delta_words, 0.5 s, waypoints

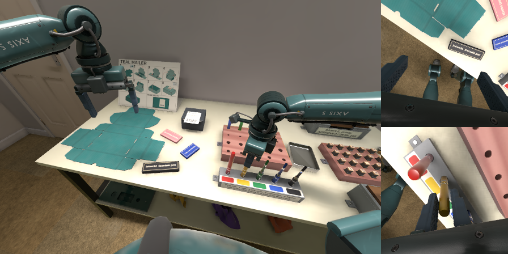R 195 388 292, 1 100 0, 53 0 85, 20. L -226 232 357, 0 100 0, 98 0 19, 110. Base. Camera 513, 0 64 77, 100 0 0

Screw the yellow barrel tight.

R right 0 cw 3 close 20 L right 0 B500500500
